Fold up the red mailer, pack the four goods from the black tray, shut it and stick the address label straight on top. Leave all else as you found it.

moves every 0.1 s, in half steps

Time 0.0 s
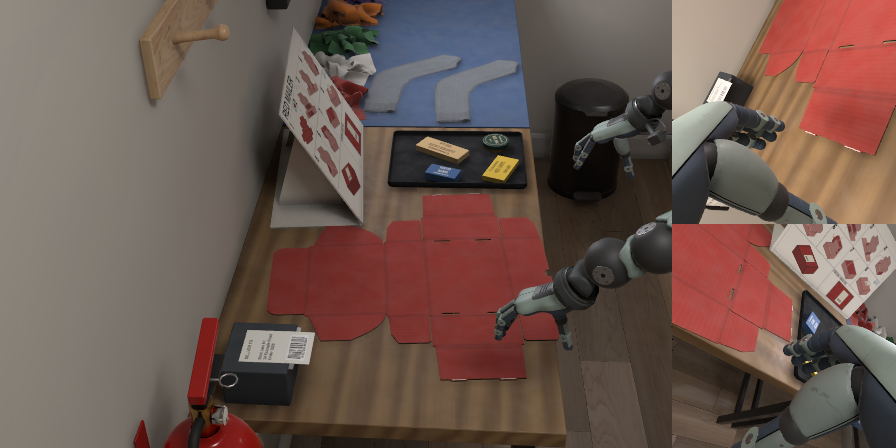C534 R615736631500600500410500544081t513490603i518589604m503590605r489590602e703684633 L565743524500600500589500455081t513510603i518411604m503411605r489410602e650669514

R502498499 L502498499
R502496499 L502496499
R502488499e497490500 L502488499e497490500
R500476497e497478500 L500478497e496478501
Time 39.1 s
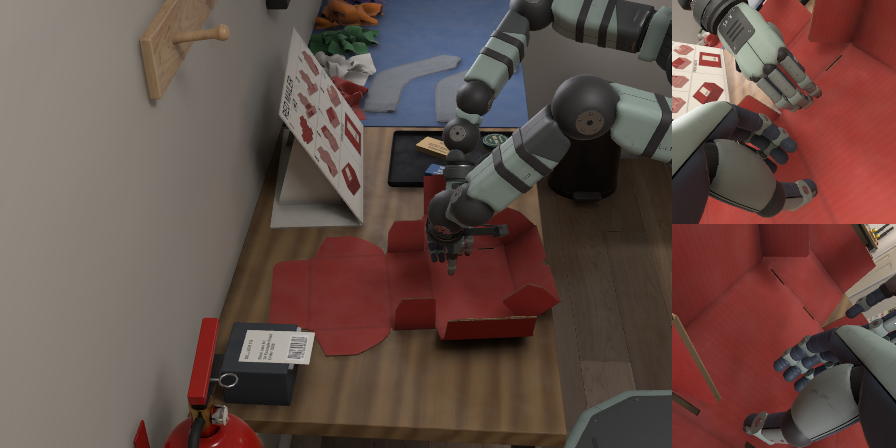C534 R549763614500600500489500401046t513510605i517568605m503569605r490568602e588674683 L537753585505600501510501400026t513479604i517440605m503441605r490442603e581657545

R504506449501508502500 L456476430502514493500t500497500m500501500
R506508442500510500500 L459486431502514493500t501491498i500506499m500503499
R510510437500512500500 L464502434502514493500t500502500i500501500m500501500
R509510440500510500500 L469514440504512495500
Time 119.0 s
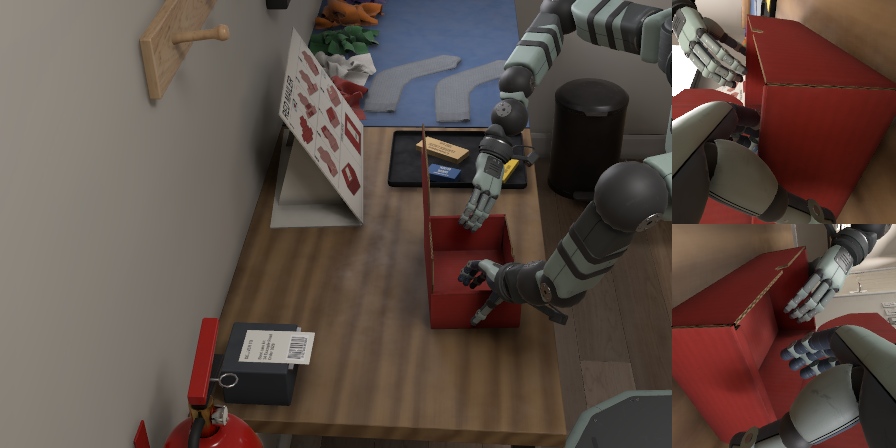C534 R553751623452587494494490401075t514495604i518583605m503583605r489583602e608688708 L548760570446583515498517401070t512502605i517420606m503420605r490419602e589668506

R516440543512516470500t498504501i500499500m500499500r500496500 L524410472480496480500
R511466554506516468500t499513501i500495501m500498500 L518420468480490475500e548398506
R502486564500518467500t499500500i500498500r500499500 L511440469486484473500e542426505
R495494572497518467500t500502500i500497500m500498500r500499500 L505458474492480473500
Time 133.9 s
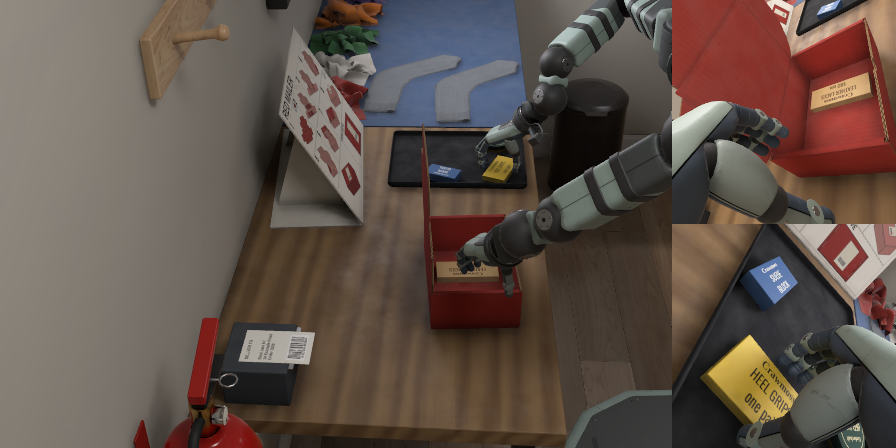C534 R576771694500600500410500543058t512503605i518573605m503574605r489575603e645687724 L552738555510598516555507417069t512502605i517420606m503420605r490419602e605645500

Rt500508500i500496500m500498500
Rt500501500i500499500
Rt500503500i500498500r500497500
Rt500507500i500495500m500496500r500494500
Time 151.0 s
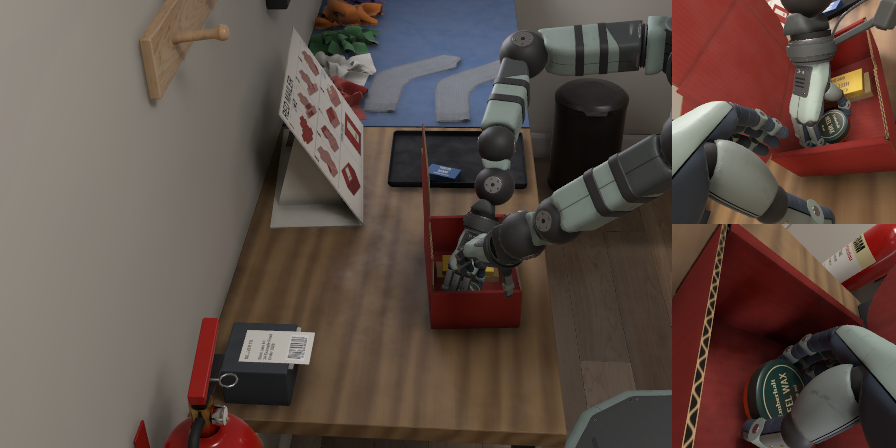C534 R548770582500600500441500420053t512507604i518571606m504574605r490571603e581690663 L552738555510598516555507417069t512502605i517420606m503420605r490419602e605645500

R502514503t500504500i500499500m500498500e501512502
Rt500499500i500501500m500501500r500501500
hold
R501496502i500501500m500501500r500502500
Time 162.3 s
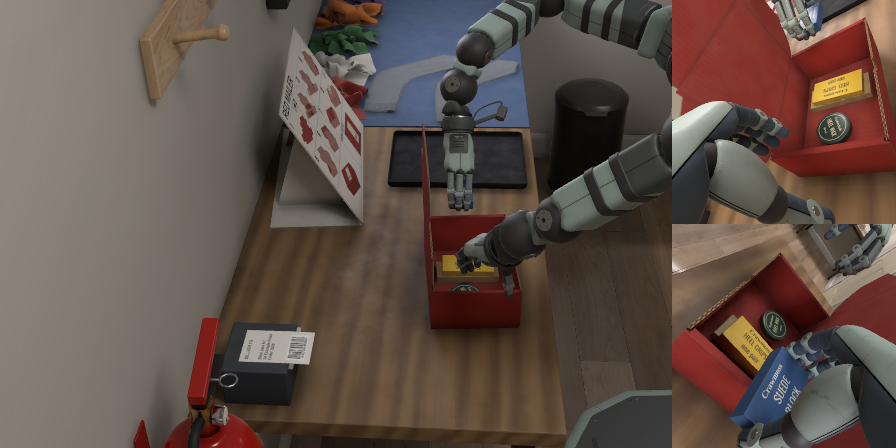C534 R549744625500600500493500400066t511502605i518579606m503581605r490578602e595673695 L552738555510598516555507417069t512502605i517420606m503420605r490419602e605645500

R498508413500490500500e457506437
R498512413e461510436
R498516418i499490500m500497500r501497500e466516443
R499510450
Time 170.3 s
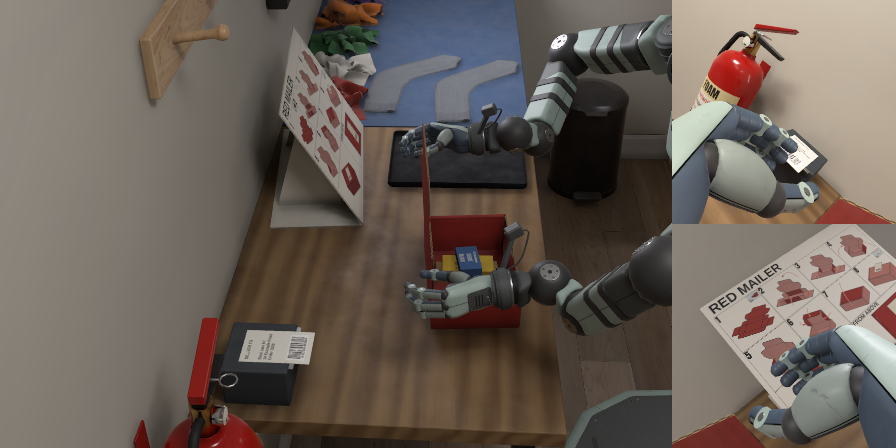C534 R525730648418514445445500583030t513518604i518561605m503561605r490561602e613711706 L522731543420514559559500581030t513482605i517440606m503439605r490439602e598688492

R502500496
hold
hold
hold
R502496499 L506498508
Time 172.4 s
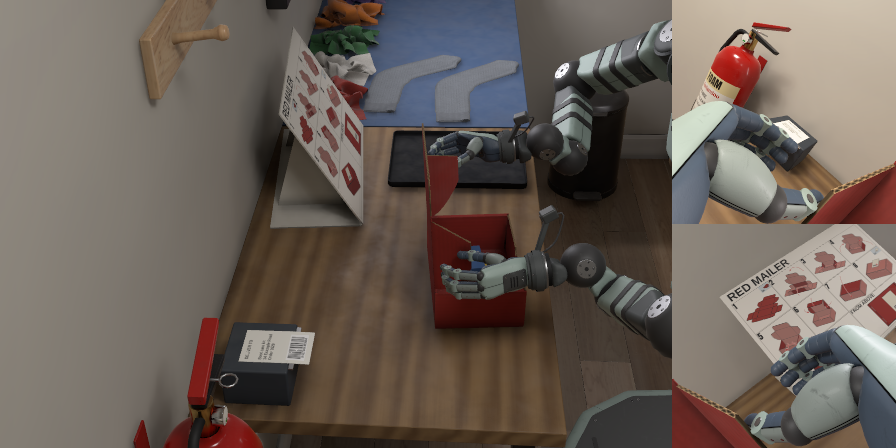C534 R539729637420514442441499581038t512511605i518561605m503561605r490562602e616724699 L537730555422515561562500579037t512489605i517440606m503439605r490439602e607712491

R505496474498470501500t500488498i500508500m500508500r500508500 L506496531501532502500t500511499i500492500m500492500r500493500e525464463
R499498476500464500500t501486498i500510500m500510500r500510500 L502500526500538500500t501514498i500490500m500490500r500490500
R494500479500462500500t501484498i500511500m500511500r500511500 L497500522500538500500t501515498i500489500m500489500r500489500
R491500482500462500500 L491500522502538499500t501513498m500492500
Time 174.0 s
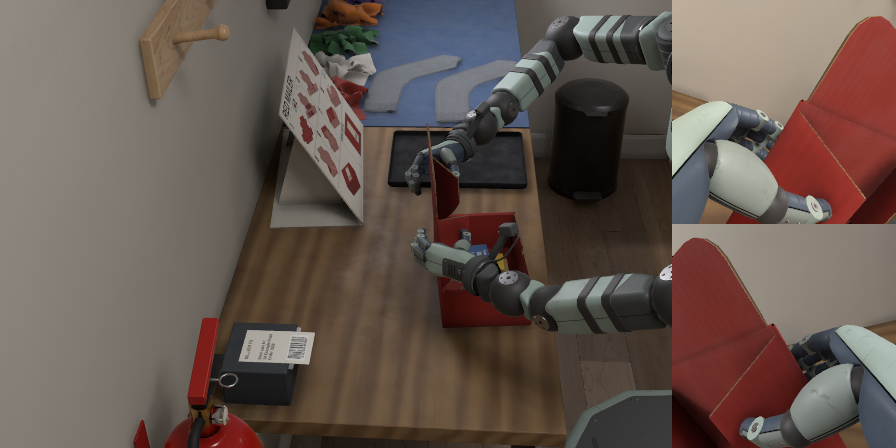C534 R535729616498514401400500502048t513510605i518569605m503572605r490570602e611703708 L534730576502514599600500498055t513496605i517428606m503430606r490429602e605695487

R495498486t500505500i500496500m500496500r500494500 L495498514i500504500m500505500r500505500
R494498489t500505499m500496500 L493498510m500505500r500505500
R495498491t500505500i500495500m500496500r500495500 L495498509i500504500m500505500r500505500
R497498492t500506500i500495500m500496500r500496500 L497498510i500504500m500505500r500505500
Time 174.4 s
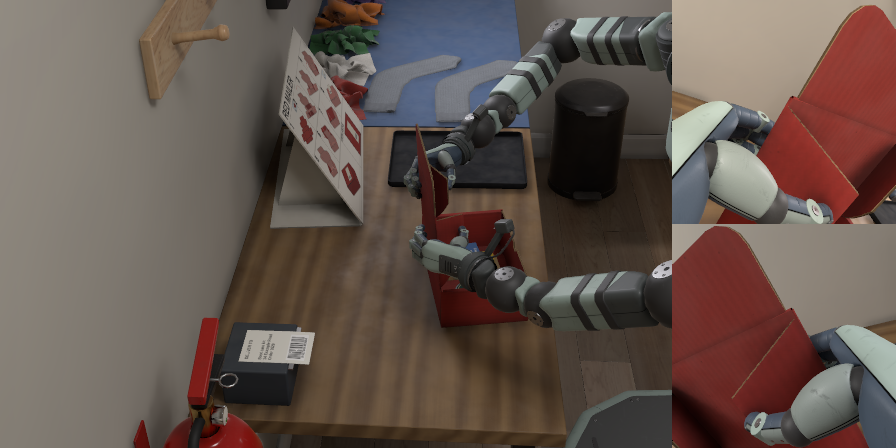C534 R533729614498514401400500502041t513513604i518566605m503568605r490564602e609703706 L532730578502514599600500498053t512499604i517432606m503436606r490435602e603695488

R495498494t501506500m500496500r500496500 L496498508i500505500m500505500r500505500
R495498494t501506499i500496500m500495500r500495500 L495498506t500499500i500505500r500504500
R496498495t501508498i500495499m500495499r500495500 L496498505i500506500m500504500r500505500
R496498495t501509498i500494499m500495499r500499500 L496498505i500507500m500503500
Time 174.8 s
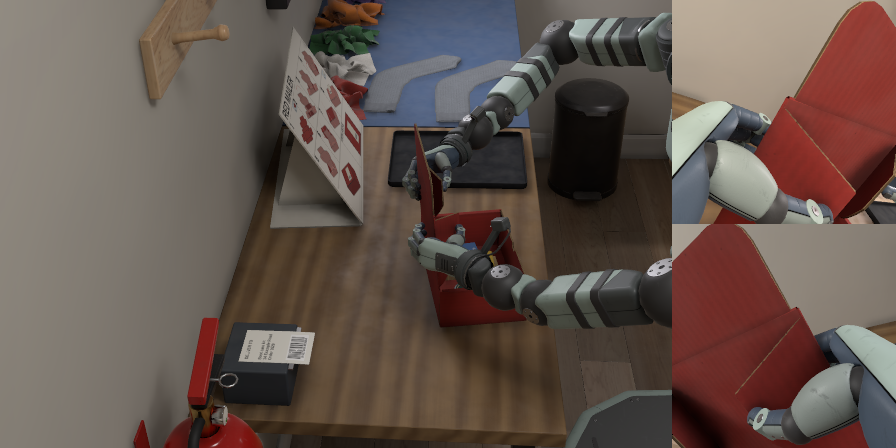C534 R532729613498514401400500502032t513517604i518561605m503562605r490560602e608703705 L531730579502514599600500498047t512500604i517438606m503441606r490440602e602696489

R498498497t501509498i500493499m500496499r500499500 L496498505t500495500i500503499m500501499r500505500
R498498497t501508499i500493499m500497500r500498500 L496498505t501491501i500503499m500501499
R496498498t501508499i500493499m500497500 L498498504t501489500i500503499m500503499r500503500
R495498496t500508499i500492499m500496500 L497498502r500503500
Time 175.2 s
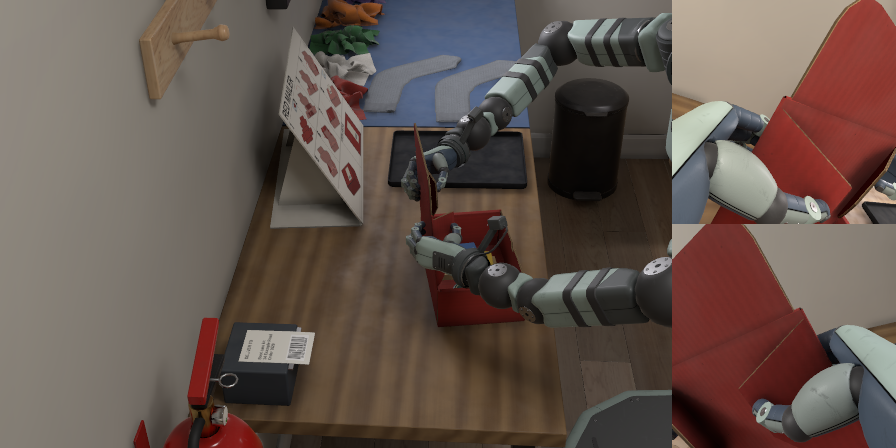C534 R531729612498514401400500502021t513524603i518557605m503558604r490558602e607703704 L530730580502514599600500498039t512494605i517443605m503443605r490445602e601696490

Rt500509498i500492498m500496499r500498500 L497498502t501493500i500503500m500503500r500503500
R500498497t500510497i500491498m500495499 Lt501493500i500505500m500504500r500505500
Rt501510497i500491498m500496499r500498499 L501498502t501493500m500504500r500505500
Rt501509497i499491498m500496500r500498499 Lt501493499i500505499m500505500r500505500
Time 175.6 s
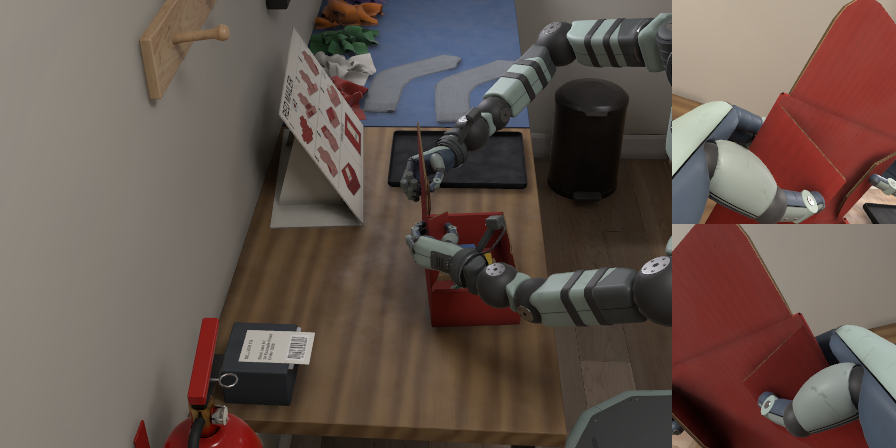C534 R530729612498514401400500502008t513531602i518551604m503553603r490556602e607703704 L529730580502514599600500498029t512489605i517447605m503448605r490449603e600696491

Rt501508498i499492498m500497500r500498499 Lt501491499i500505499m500505500r500502499
Rt501510497i499491498m500497500r500499500 Lt501490499i500506499m500505500r500503499
Rt501512496i500490497m500496499r500499500 Lt500490499i500506499m500505499r500503499
Rt501514495i500489497m500495499 Lt500489499i500507499m500506499
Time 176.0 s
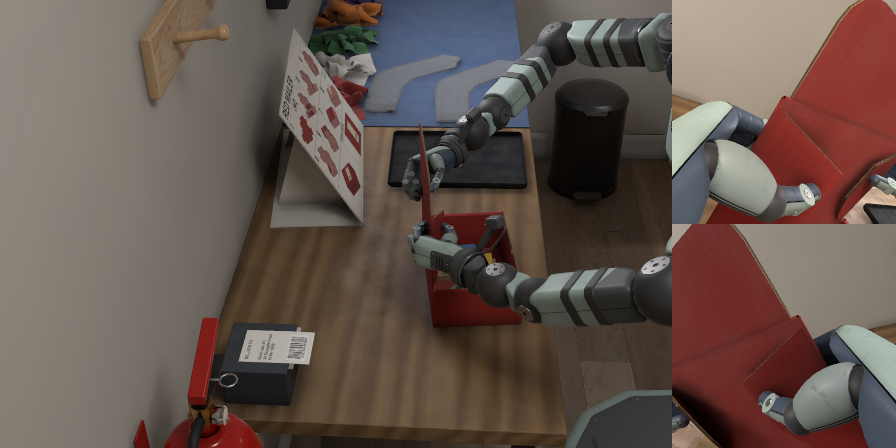C534 R530729612498514401400500502006t513531602i517549604m503550604r490554601e607703704 L529730580502514599600500498018t513483604i517452604m503452605r490452602e600696491

R504498502t502516494i500488496r500499500 L504498502t500489498i500508498m500507498
Rt502518493i499488495m500495498r500499500 Lt501489498i500509498m500507498
Rt502515494i499489496 Lt501489498i500509498m501508498r500501500
Rt501510497i500492497m500496499 Lt501489497i499508498m501507498
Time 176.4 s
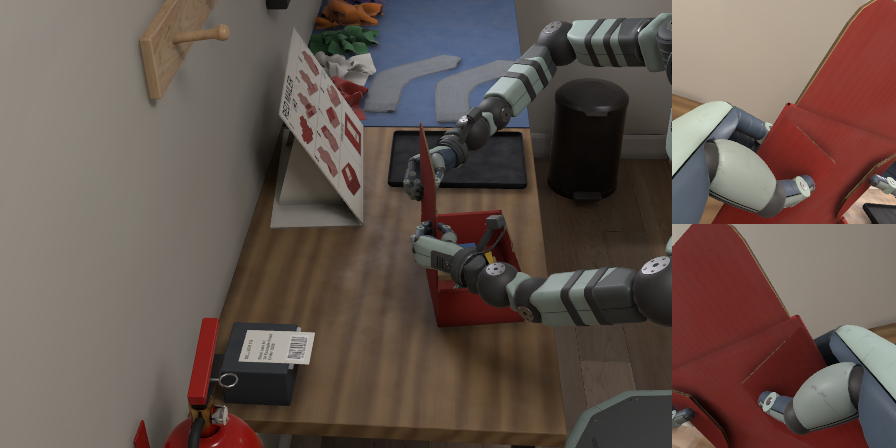C534 R530729612498514401400500502005t513531603i517549605m503550604r490553601e607703704 L529730581502514599600500498006t513476604i518458604m503458604r490454602e600696491

Rt500505499i501494498m501497499 Lt501487496i499509497
R502500506500496500500t500503499i500497499m500499499 Lt500492498i499505499m500504499
R502498519500488500500t500501500i499500500m500500499 Lt500495499i500503499
R502498529500486500500t500501500m500501500r500501500 Lt500497499i500502499m500503499
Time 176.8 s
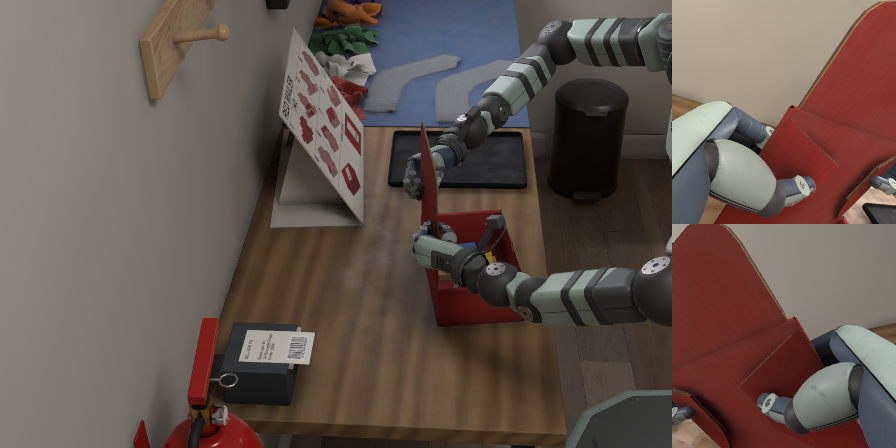C534 R530729613502514401400500498007t513530604i517549605m503550604r490553601e607703704 L529730581502514599600500498005t513477604i517459605m504459605r490455602e600696491

R504500538t500500499i499501500m500501500 Lt500498500i500501500m500503499
R506500541t500500499i500501500m500501500r500502500 Lt500499500
R507498545t500500499i500501500m500501500r500502500 Li500500501m500502499
R506498551t500497499i500504499m500505499r500505500 Lt500499500r500499500
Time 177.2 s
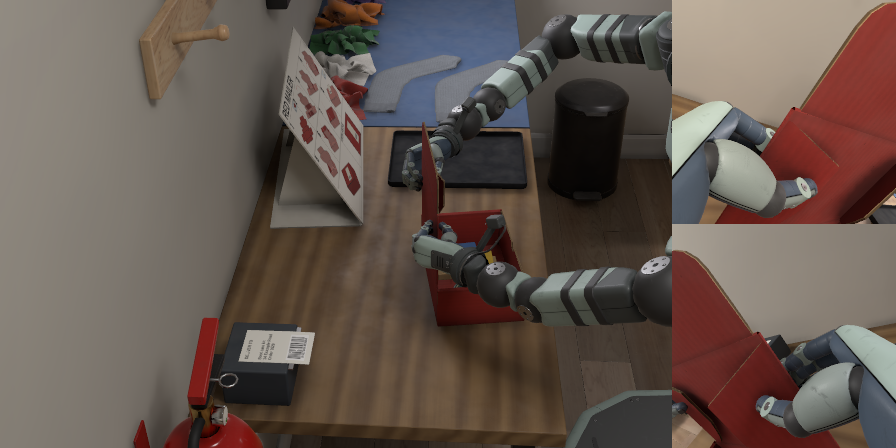C534 R531729622505514401400500495012t512527603i517552606m503552605r490555601e610701708 L529730581502514599600500498007t512479604i517459605m503459605r490455602e600696491

R505498559t500491500i500509499m500510500r500509501
R507498565t500486501i501515499m500513500r500512501 Lt500499500m500501500
R511498570i501512500m500510501r500510501
R507486558506500505500t500498501i501501501m500500501r500501500 Li500498501
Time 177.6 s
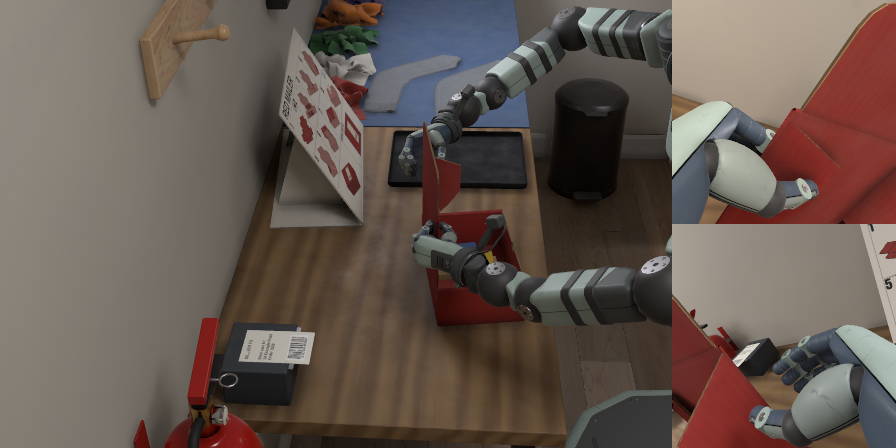C534 R532729636505514401400500495036t512516604i517565605m503564605r490566602e616699712 L529730581502514599600500498008t512480605i517460605m503460605r490454602e600696491

R493462533518502514500r500496500 Lr500499500
R486444511526502520500r500495500e503472508
R484440502528502524500t500501500r500496500e502470506
R486442501530504525500i500499500
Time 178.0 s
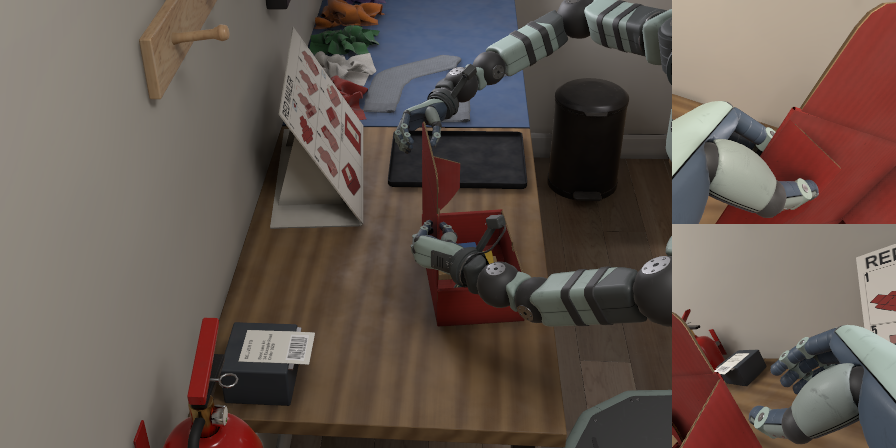C534 R529720640501530405401487495030t512518604i518561606m503561606r490562602e618692715 L529730581502514599600500498009t513480605i517458605m503459606r490453602e600696491

R489442499527504525500 L503498500r500499500
R494442492525504526500
R499442483522506529500
R503444475520506530500 Lt500499500
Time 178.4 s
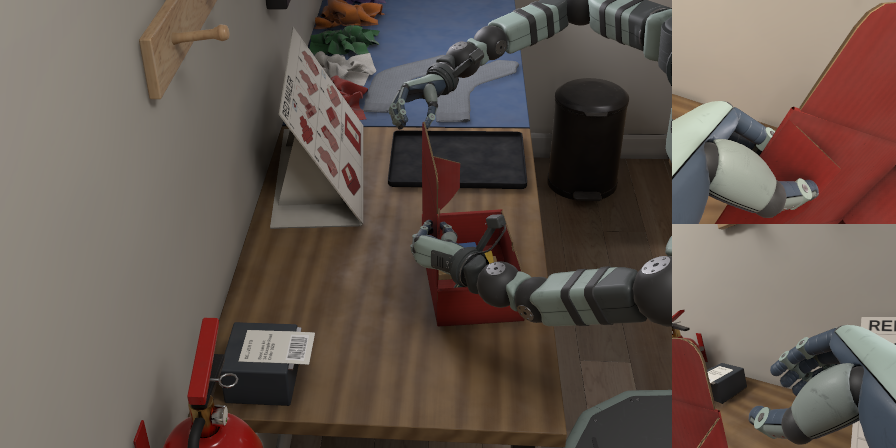C534 R527708639489547412405469495030t512518604i518561606m503561606r490561602e619686716 L529730581502514599600500498009t512480605i517458606m503459606r490452602e601696491

R505444471520506530500 Lr500499500
R506446468520508530500 Lm500501499
R506448465520508530500
R505454461518508529500
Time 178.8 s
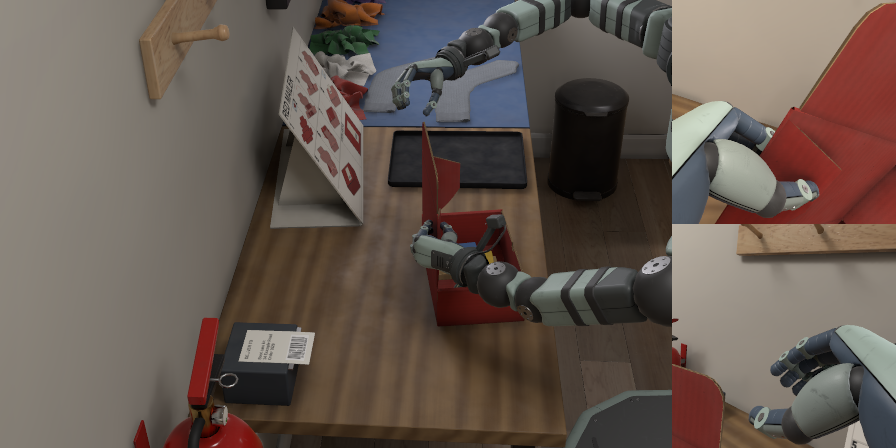C534 R527697633473555421414449493030t512518604i518561606m503561606r490561602e618682715 L529730581502514599600500498010t512481605i517458606m503459606r490451602e601696491

R503462452514508532500
R500468442513506533500
R498472436511508534500e459512476
R500478432508508534500
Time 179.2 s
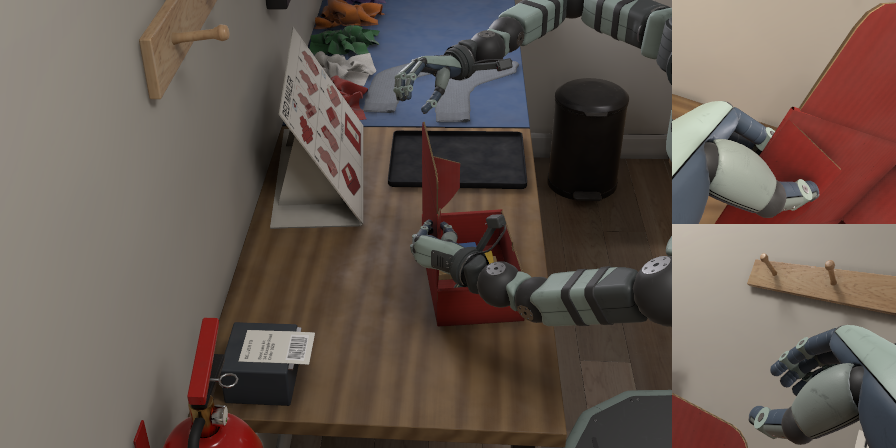C534 R526690621455554429429430492030t512518604i518561606m503561606r490561602e612682711 L529730581502514599600500498010t512481605i517458606m503459605r490451602e600696491

R499488427506506531500 Lr500499500
R500496422504506528500
R500504414504506525500
R502508430503504518500
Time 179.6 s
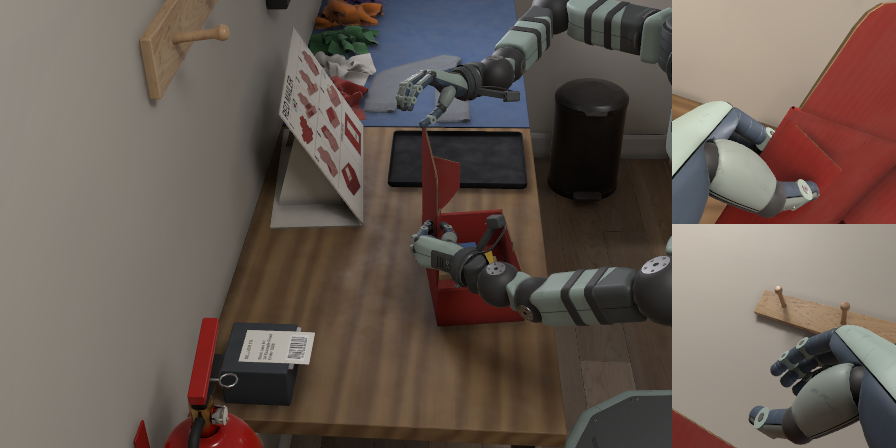C534 R526689604441546433444417492030t512518604i518561606m503561606r490561602e600686701 L529730581502514599600500498010t512481605i517458606m503459605r489450602e600696491

R503504468
Lr500499500
Lt500498499
hold
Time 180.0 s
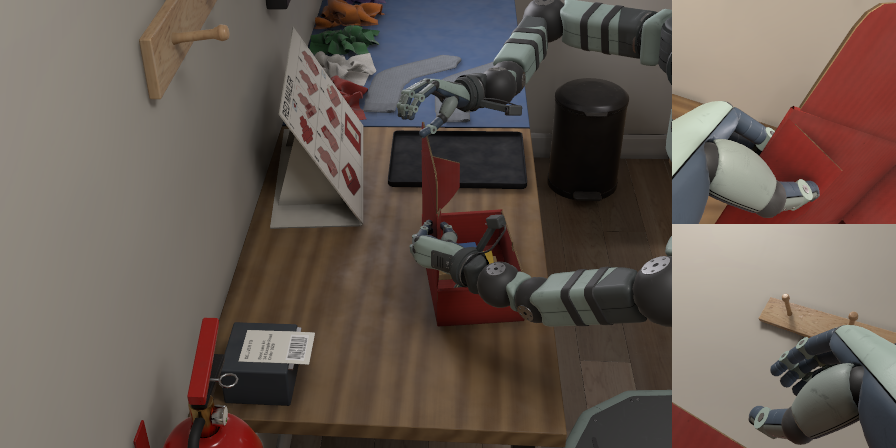C534 R526689600439544434447416492030t512518604i518561606m503561606r490561602e597687698 L529730581502514599600500498010t513481605i517458606m503459606r489450602e600696491

hold
R502510496498500501500
R502518493500500503500
R504518495500500503500
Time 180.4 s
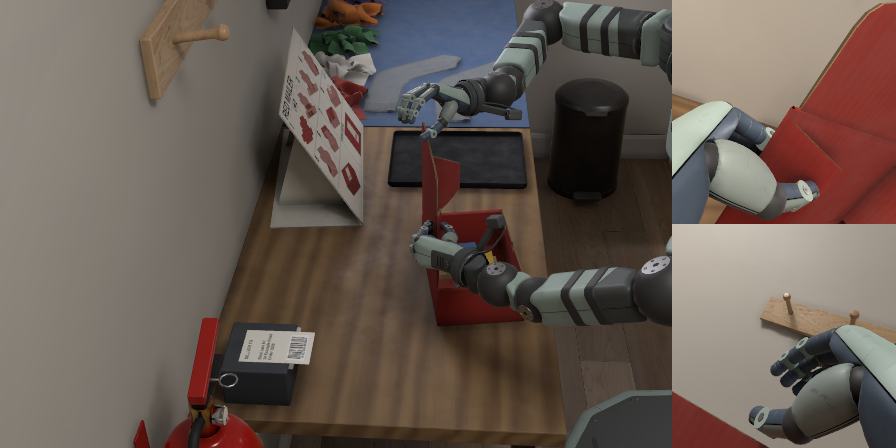C534 R525691599439543434448415492030t512518604i518561606m503561606r490561602e597689698 L529730581502514599600500498011t513481604i517458606m503459605r489449602e600696491

R506510498
R511506501
R516504501
R518504501 Lr500499500
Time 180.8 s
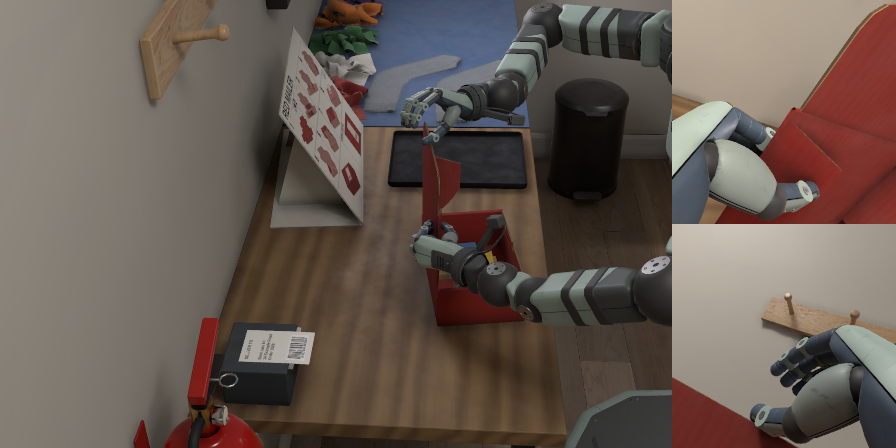C534 R527693599439543433448415493028t513520604i518561606m503561606r490561602e597690698 L529730581502514599600500498011t513482604i517458606m503459605r489449602e600696491

R523504500t500497501e508512507
R527506502
R530510502t500495501
R531514501t500494501 Lt500489500i500491500m500489500
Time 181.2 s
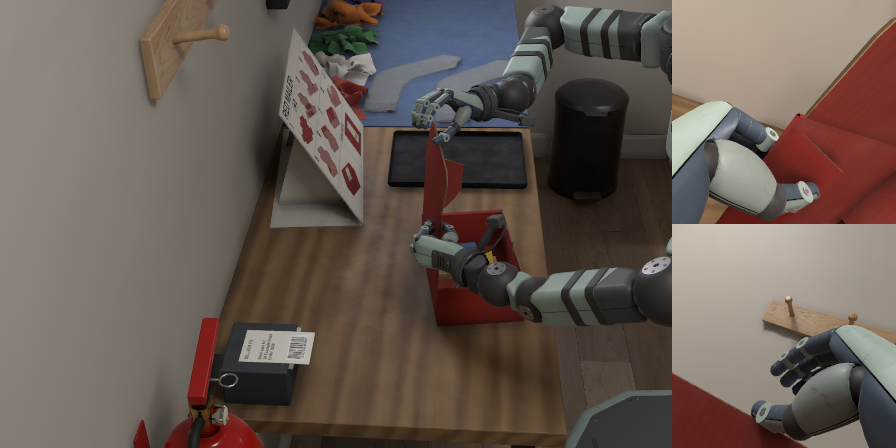C534 R532694599439542433448415493026t513523604i518561606m503561606r490561602e599692699 L530730581502514599600500498011t512482605i517458606m503460605r489448602e600696491

R533520500t499492501 Lt500487500
R533526500t499490501 Lt501485499
R530532502t498488501 Lt502489499
R525538503t496486502 Lt502492499
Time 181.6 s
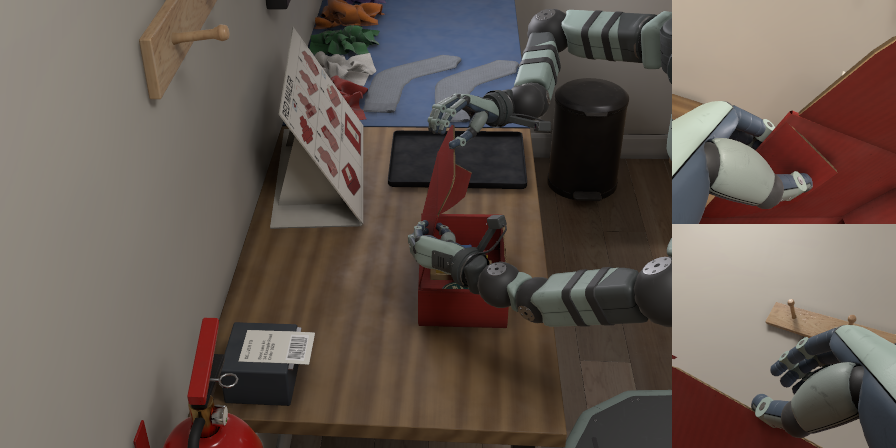C534 R539697599439542433449414493022t517526603i518561606m503561606r490561602e600696700 L530730580502514599600500498011t511472605i517449606m503449605r489448602e600696491

R520544503t494483502
R511550501504502492500t492480502 Lt503494498m500499500
R501552502505502486500t490477502 Lt502496498
R494542499504500479500t490476500i500503500m500503500r500504500 Lt502498499
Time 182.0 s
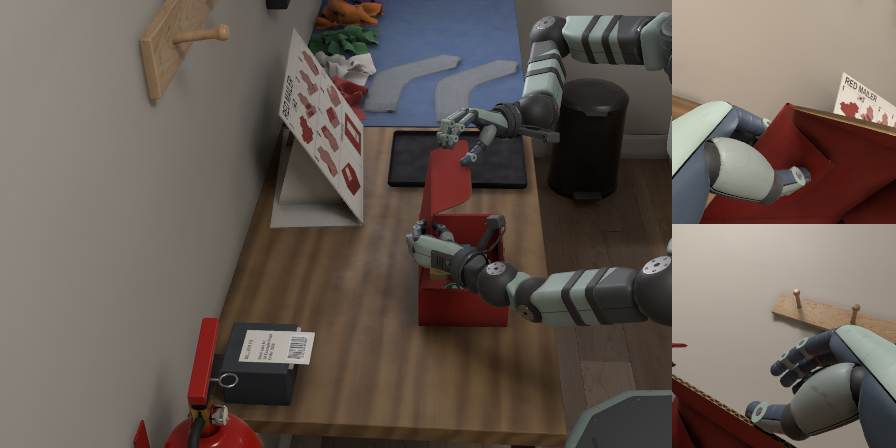C534 R542705600441546434444417493033t515515605i518561606m503561606r490561602e601699700 L529730580502514599600500498008t513468604i518448606m503447605r489446603e600696491

R492530499504500472500t492480497i500507500m500507500r500507500 Lt501500499m500502500r500504499
R490520500504500466500t494479496i500510500m500510500r500510500 Lt501500499
R487516503506500465500t494479495i500511500m500511500r500511500e496454505 Lt501500499m500501500
R484514502506500462500t495482496i500509500m500509500r500509500e494450502 Lt501499499r501503500
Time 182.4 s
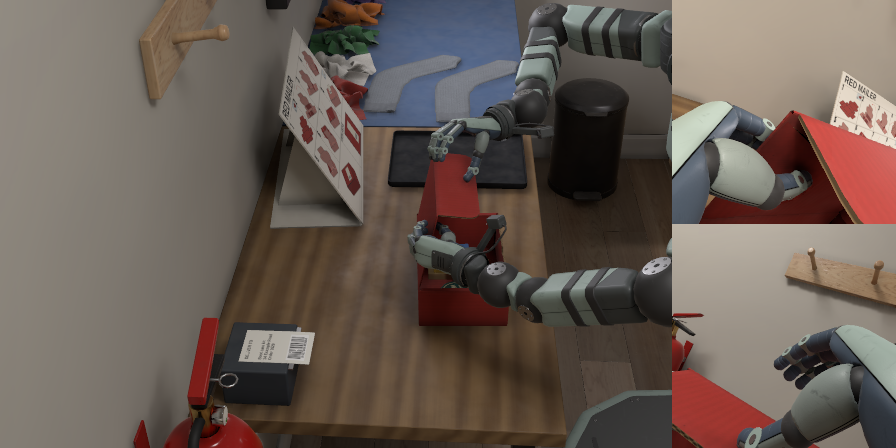C534 R540710599453560435427433490059t511499603i518570606m503570606r490571602e601691701 L530730581502514599600500498011t513472604i517448606m503449605r489448602e600696491

R484514502506500462500
R484514502506500462500t497493498 Lt501498500
R484514499508500461500t498498499
R486512501507502460500t499503500
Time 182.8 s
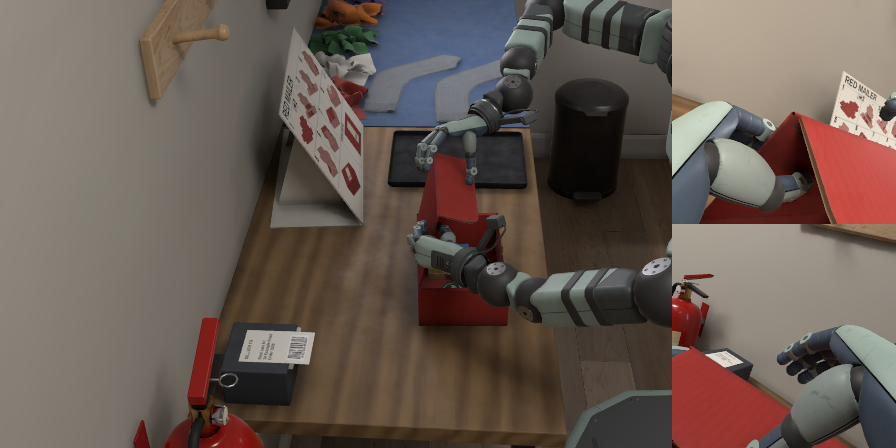C534 R537714599473574438411457487074t510489601i518576606m503576606r490576602e598681699 L529730581502514599600500498012t513473604i518448606m503449605r490449602e601696490

R487512500506500462500t499505500 L503498500t501500500i500498500m500498500r500499499
R492512499506496465500t500507501 L516498498500492500500t501504500i500495500m500494500r500496499
R496512498507494470500 L525498493500486500500t500509500i500491500m500491500r500492499
R498510497506494472500t500505501 L524498482500490500500t500514499i500489500m500489500r500489499
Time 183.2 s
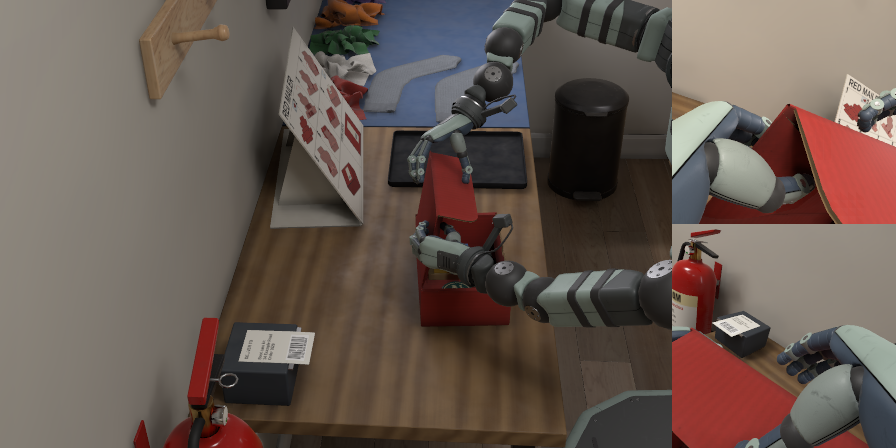C534 R535717599496581441403483484070t511494602i518576606m503576606r490576602e594674693 L531730580497514599600500503020t513476604i518444606m503443605r490442602e603696489

R498508497506492472500t499504500 L517498469t500515499i500490500m500488500r500491499
R495510496506492472500 L512500460t501512499r499491498
R495510496506492472500t499503500 L510500454t500506500m500497500
R495510496505492471500t499504501e480500467 L510500447t500499501m500501500
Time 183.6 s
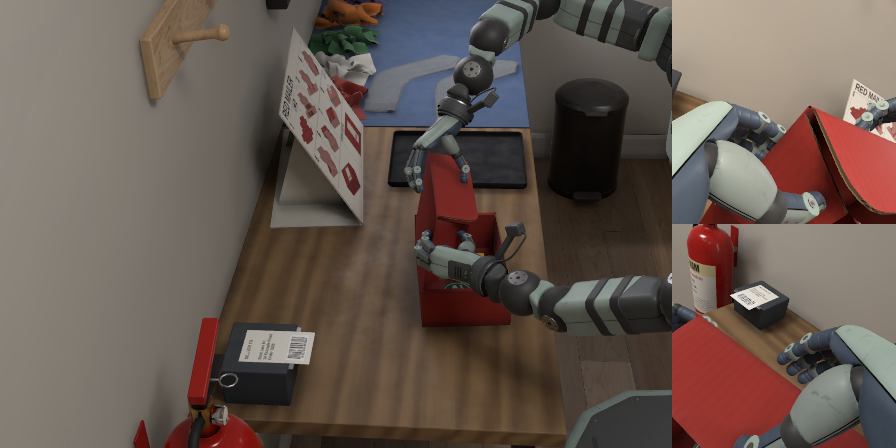C534 R535719598517582446403505478067t512496602i518576606m503576606r490576602e591670687 L534730572495514599600500505046t513491604i518434606m503432605r489430601e608695484

R498510497505494474500e479500463 L511498439t500496501r500500501
R500508497503496485500 L516500432m500503500r500503501
R502502499t499503500 L520500434497500500500t500501500i500498500m500498500r500501501
Rt499503500 L528510458484500499500t500506500i500494500m500494500r500497501
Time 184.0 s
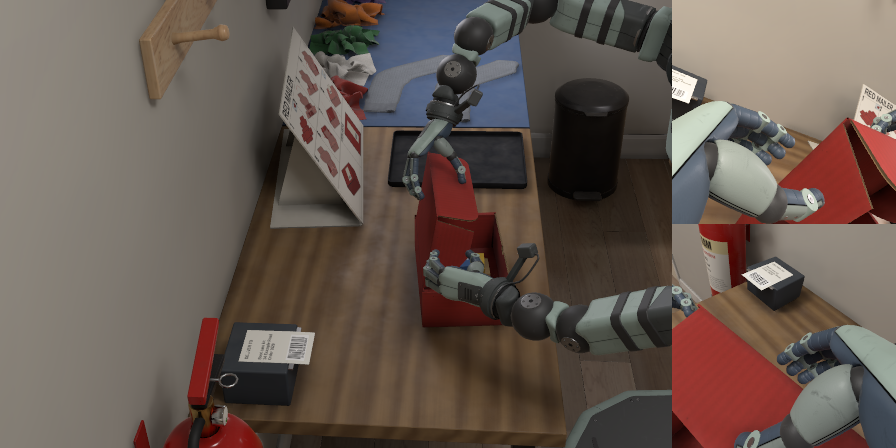C534 R535720597530580449405519475065t512498603i518576606m503576606r490576602e588670682 L537730558495515599600500505042t513488605i518434606m503434606r489431601e616692479

Rt499503500 L537522486472500499500t500509500i500491500m500491500r500493501
Rt499503500 L538528501466500498500
Rt500504500 L535528506464500500500
L530528510464500500500m500498500
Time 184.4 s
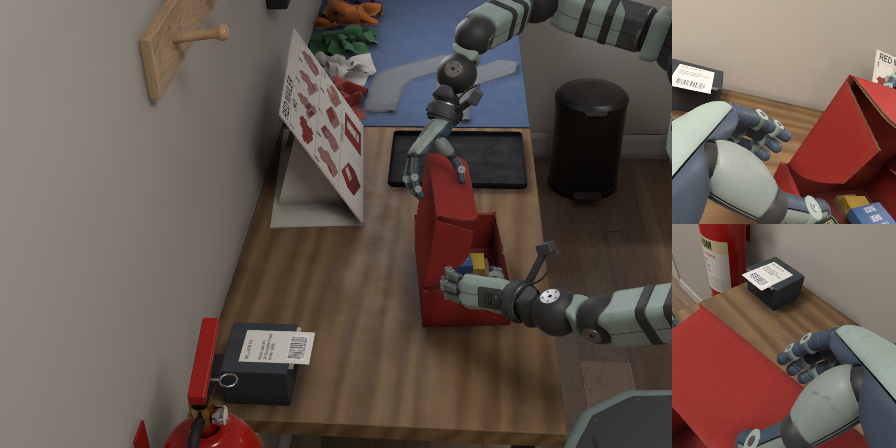C534 R535720598530580449405519475063t512500603i518576606m503576606r490576602e588670682 L545737556495537593600500505058t513496605i518425606m503425606r489424602e622689475

Rt499504500 L527530515463500498500
L520530525465498497500
Rt499504501 L516530533465494497500
L513530540465492497500e461498518
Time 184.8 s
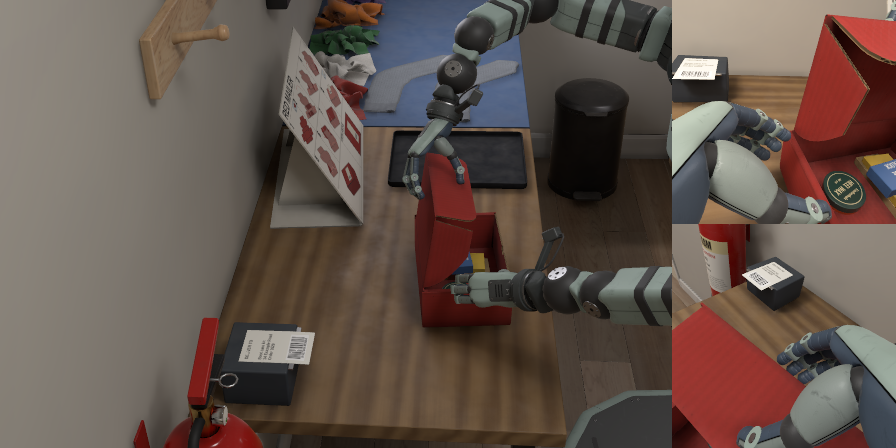C534 R535720598530581449405519475061t512502604i518576606m503576606r490576602e588670682 L549744560495560580600499507060t513497605i518425606m503424606r489424602e620686476

Rt499504500 L511528540468490497500
L507516525479494499500
Rt500505500 L503504510
hold
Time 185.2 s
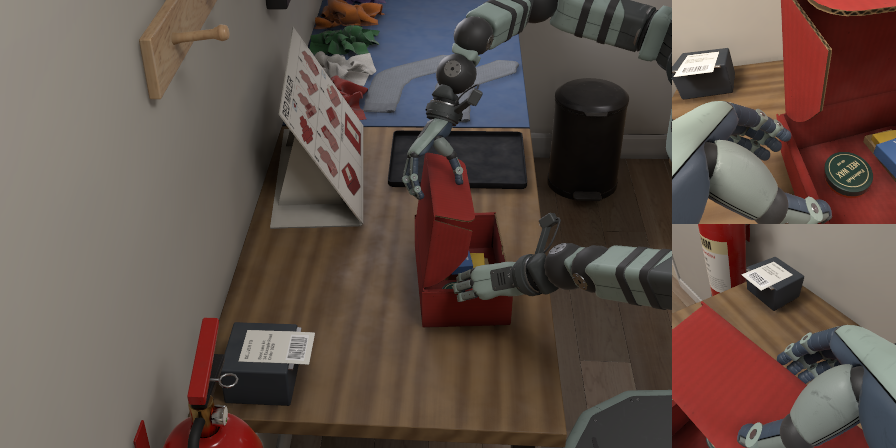C534 R535720598530580449405519475060t513503604i518576606m503576606r490576602e588670682 L550748565492572569599500512060t513497605i518425606m503424606r489424602e614686480

hold
L500498500
hold
hold
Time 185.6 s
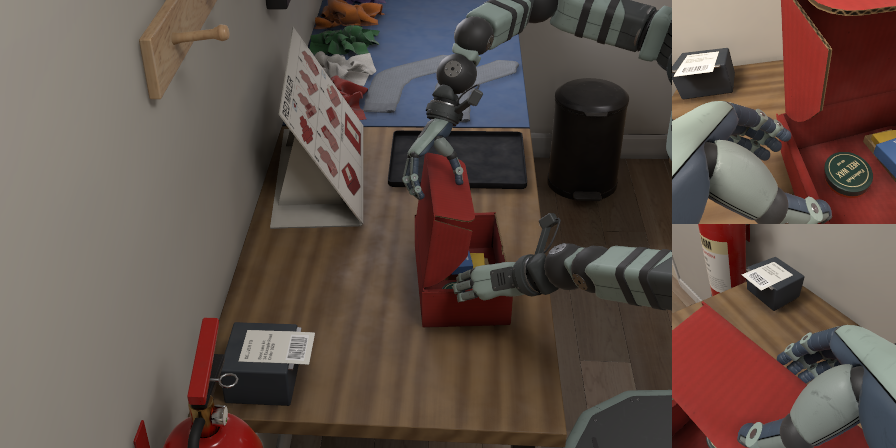C534 R535720598530581449405519475059t513504604i518576606m503576606r490576602e588670682 L550748565492572569599500512060t513497605i518425606m503424606r489424602e613686480

Rt499503501 L498498501
hold
hold
hold
hold
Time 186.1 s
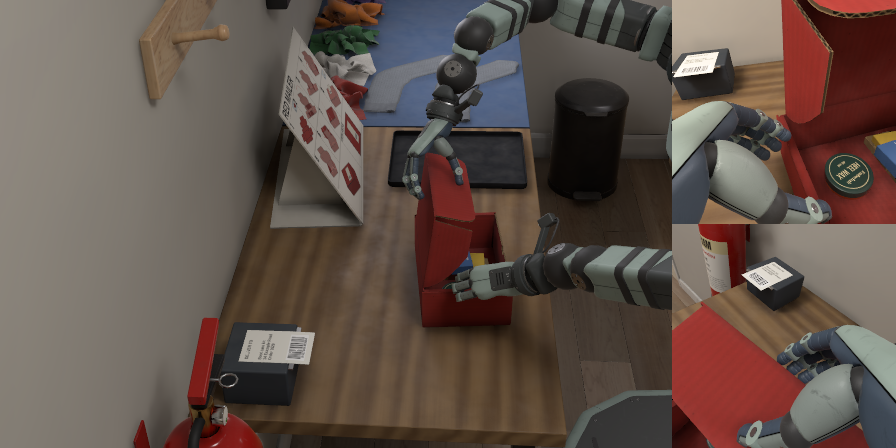C534 R535720598530580449405519475060t513503605i518576606m503576606r490576602e588670682 L550748565492572569599500512060t513497605i518425606m503424606r489424602e613686480

R504502502497502512500t500502500i500498500m500498500r500498500 L488506504500502500500
R506502501494506522500t500507500 L472512506500506500500
R506502501494508525500t501516499i500493500m500496499 L466516508500508500500
R507502500494506525500t501526497i499488500m500493499 L469516506500506500500
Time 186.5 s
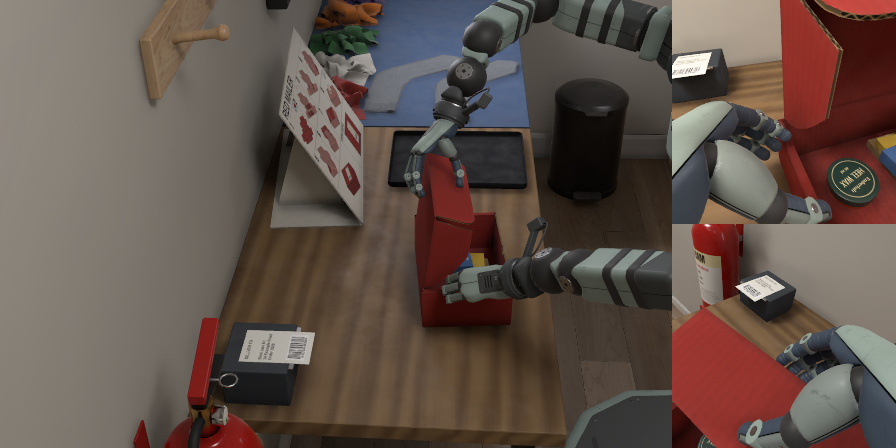C534 R535720598518582446403507478054t513506605i518573606m503574605r490574602e590672686 L545751566495572569600500508060t513497605i518425606m503424606r489424602e609687482

R513506500495504519500t499498500i500501500m500501500 L482520503
R517508499497502512500t498490500m500502500 L496522501
R526512500499502511500t497485500i500506499 L503518500498500501500t498499500
R531518501498500514500t497492499i500500499m500499500r500498500 Lt495498500
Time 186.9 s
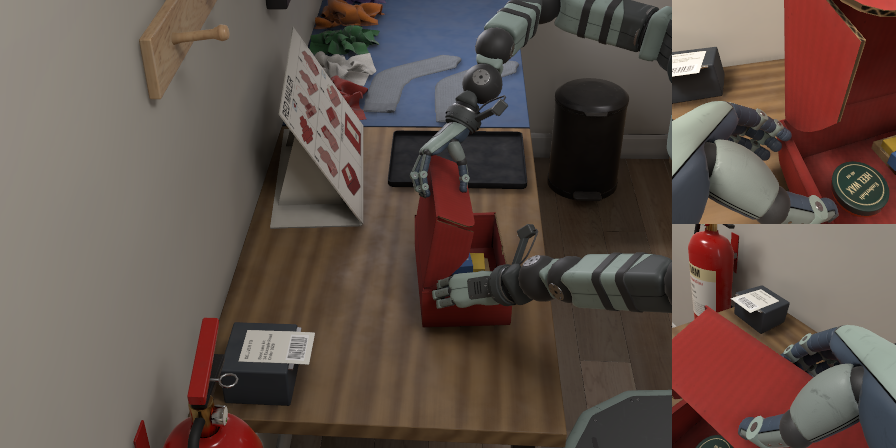C534 R538722597509582443402496479056t514505605i518574606m503573605r490574602e592674690 L542753566495571570600500507062t518499604i518425606m503424606r489424602e607688484

R535526503496500518500t497495499i500500499m501500500r500499500 L504514502t493497500
R540530502495500519500t498500500i500499500 Lt492497500
R541536504494500522500t499507501i500497501m500499500r500497500 Lt491497500
R537536502494500525500t499514501i500494501m500497500r500495500e520556530 Lt490496500
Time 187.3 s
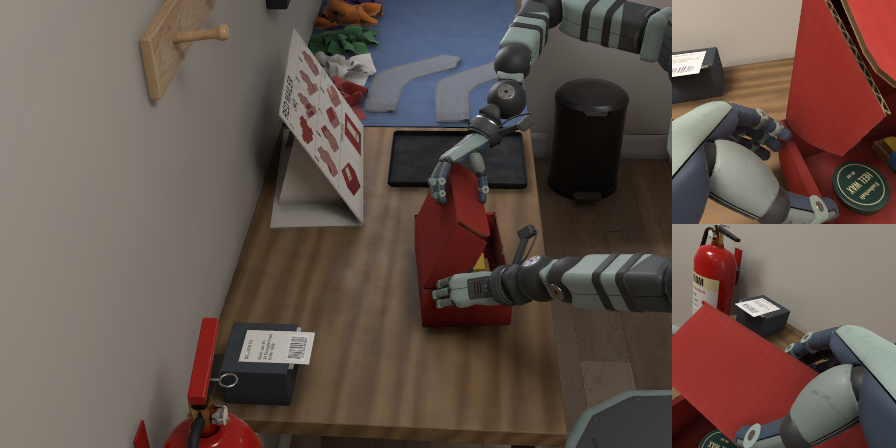C534 R545727597497581441404482480059t514502604i518574605m504574605r490573602e595680696 L542753566495571570600500506062t518499604i518425606m503424606r489424602e607688484

R532538503494500525500t500521499i500490500m500494500e522560526 Lt489496500i499499499
R527540502495500526500t500517499i500492500m500495500r500498500e523566520 Lt488495500
R522540503494500528500i499492499m500494499r500497500 Lt487495500
R518540504495500529500t499508499i499494500m500496500r500499500
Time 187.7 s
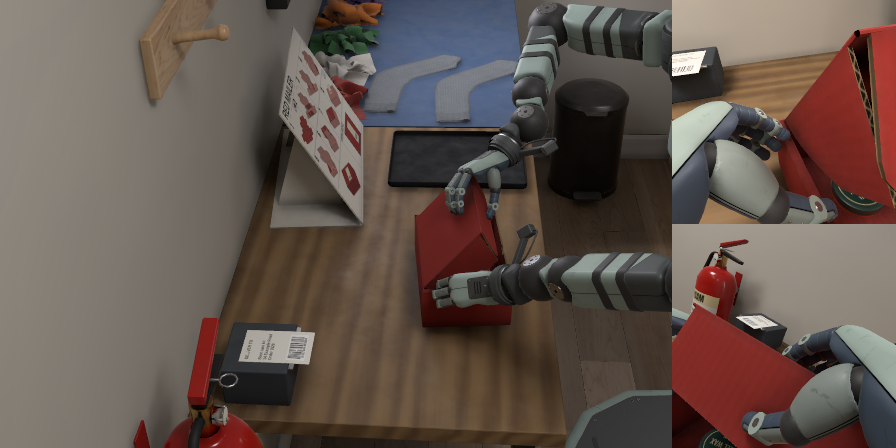C534 R551734597482576437409462480045t515511605i518569605m504570605r490570602e600694701 L542753566496571570600500507062t517498605i517424605m503424606r489424602e607688484

R515540503494500532500t499503500i500499500m500499500 Lt486494499
R510536507493502533500t499500500i500502500m500502500r500501500 Lt486494499i500500501
R503524508494504522500t500501500m500502500 Lt485494499
Lt485494499
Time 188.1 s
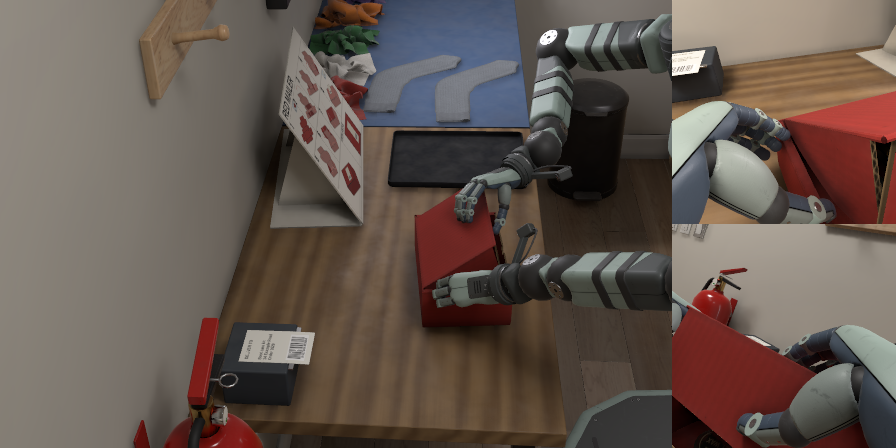C534 R553740598467568434419444482049t517508605i518569605m504570605r490570602e605707701 L542753567496571570600499507062t516498605i517424605m503424606r489424602e607688484

R496502501500502503500 Lt484493499
R496502501t496503500m500499500 Lt489495500
Rt496504500 Lt495491500i500503500m500502500
R497502502t495504500 Lt497486500i500506500m500504499
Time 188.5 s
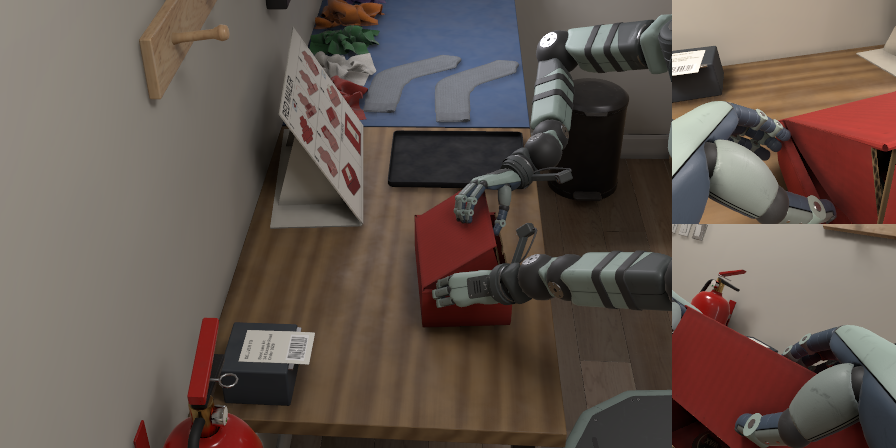C534 R553740598466567434420443483050t518508605i518570605m504570605r490570602e605707701 L542753566496571570600499507061t516498605i517424606m503425606r489424602e607688484

R500510503497502510500t495505500 Lt497482499i500508500m500505499
R505520504496500518500t494505500 Lt497487499m501503500
R508522504497502522500 Lt496496499i499505500m501500500
R506520505497502520500t494502500i500499500m499500500 Lt495502500i499503500m500499500
